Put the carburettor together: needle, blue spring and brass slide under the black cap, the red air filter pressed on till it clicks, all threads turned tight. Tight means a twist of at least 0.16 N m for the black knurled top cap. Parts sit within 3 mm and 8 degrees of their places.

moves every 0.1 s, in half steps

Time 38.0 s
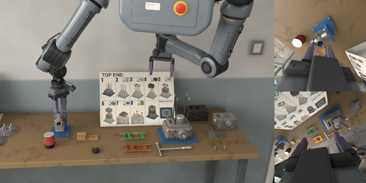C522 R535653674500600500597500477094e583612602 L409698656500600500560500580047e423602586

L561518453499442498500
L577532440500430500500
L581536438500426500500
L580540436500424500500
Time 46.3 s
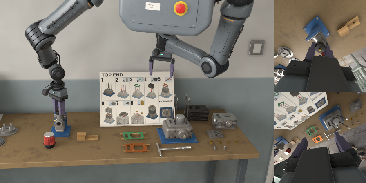C522 R535653674500600500597500477094e583612602 L407701657500600500568500427034e405586597

L497502499501608502500
L498502501501608502500
L496502501501610502500
L496502501500610500500
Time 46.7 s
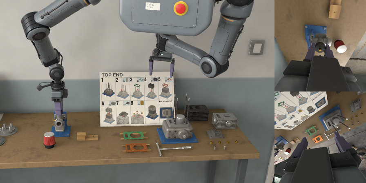C522 R535653674500600500597500477094e583612602 L407701657500600500502500400034e400579605

L496502501500608500500
L496502501503608501500
L496502501503610501500
L496502501502610499500
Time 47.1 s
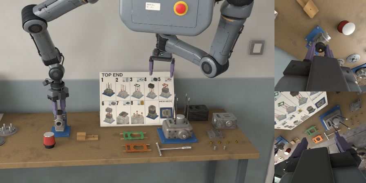C522 R535653674500600500597500477094e583612602 L407701657500600500421500439034e397573611

L498502501502610499500
L498502501503610501500
L498502501500608500500
L498502501500608500500
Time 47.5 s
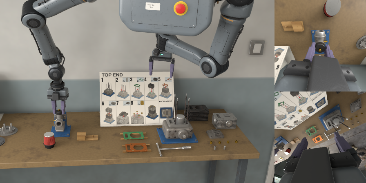C522 R535653674500600500597500477094e583612602 L407701657500600500400500508034e396570616

L498502501500610500500
L498502501500602500510
L498502501500562500500
L498502501500522500500
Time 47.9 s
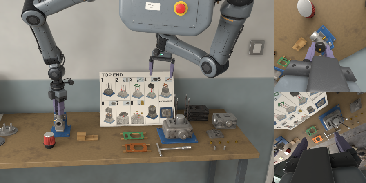C522 R535652674500600500597500477094e583612602 L406701657500600500433500575034e396568619

hold
hold
hold
L502500499500492500500
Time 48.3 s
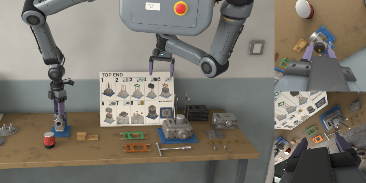C522 R535652674500600500597500477094e583612602 L406702657500600500437500577044e396568619

L500500500500454500500
L500500500500414500500e502512482
L500500500500398500500
L499500498500396500500
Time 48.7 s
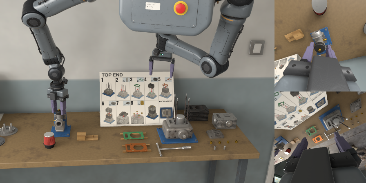C522 R535652674500600500597500477094e583612602 L406702657500600500406500533044e396570616

L501500502500394500500
L500500500500394500500
L502500499500394500500
L500500500500396500500
